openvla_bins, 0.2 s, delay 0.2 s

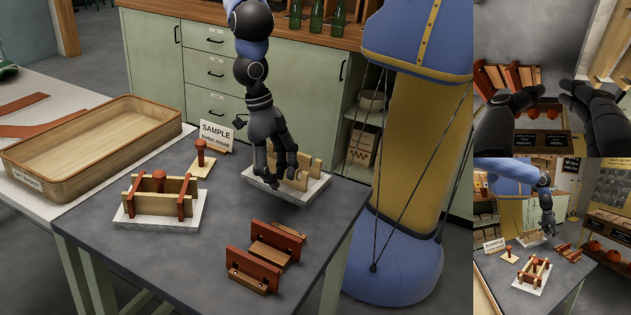R 101 45 980, 27 89 36, 57 -45 68, 24, tips 0 -24 176, 15 22 178, -15 23 177. Camera 1493, 1 -84 -54

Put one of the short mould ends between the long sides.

125 149 103 127 127 126 39 128 128 128 128 128 128 128 128 128
